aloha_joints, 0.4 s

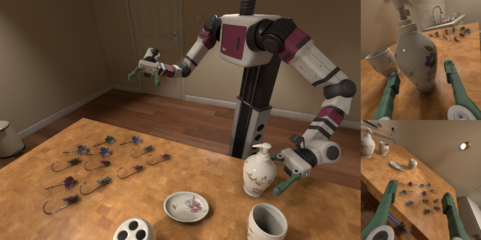R joints 36 6 79 -110 65 -72, 554 26 236, 41 89 -23, 90 -34 28, 100. L joints -37 48 86 12 33 -147, 315 512 62, 98 -10 -18, -10 -99 0, 100. Torso joints 844. Camera 661 745 500, -28 -78 -56, -93 37 -4
[-0.637, 0.836, 1.504, 0.207, 0.583, -2.570, 1.00, 0.634, 0.100, 1.387, -1.919, 1.140, -1.258, 1.00, 0.844]

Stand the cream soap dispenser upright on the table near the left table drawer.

[-0.902, 0.932, 1.609, 0.436, 0.740, -2.735, 1.00, 0.635, 0.102, 1.387, -1.917, 1.140, -1.258, 1.00, 0.844]
